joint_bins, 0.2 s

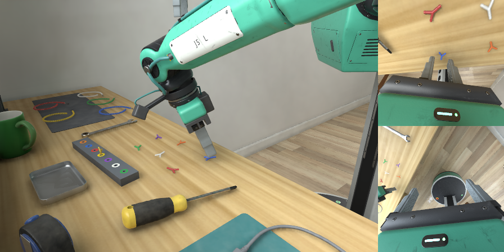R joints 108 13 -87 84 -73 98 -107, 577 26 309, 0 0 -100, 0 -100 0, 110. L joints 99 65 -119 104 108 -81 -126, 466 380 30, -36 -13 -93, 34 -94 0, 30. Torso joints 579. Camera 417 891 286, 16 -91 -37, -99 -16 -4

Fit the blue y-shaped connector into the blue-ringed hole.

128 128 128 128 128 128 128 255 127 128 128 127 128 129 128 69 128
